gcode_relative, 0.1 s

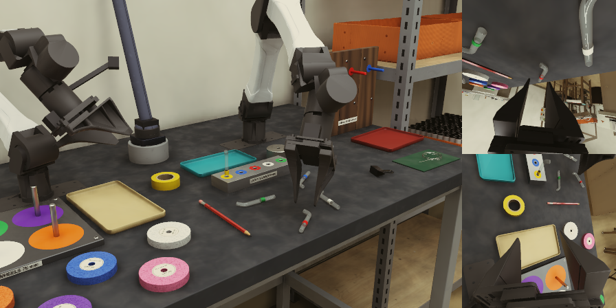R 191 -160 139, 42 46 -78, 88 0 47, 75. L 481 69 38, 32 -56 -76, 85 53 -4, 34. Camera 1050 -548 417, -75 58 -33, 61 79 -1

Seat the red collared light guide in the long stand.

T2 G91 G1 X1.8 Y-0.6 Z0.2 A0.0 B-0.7 C-0.4 S33.7
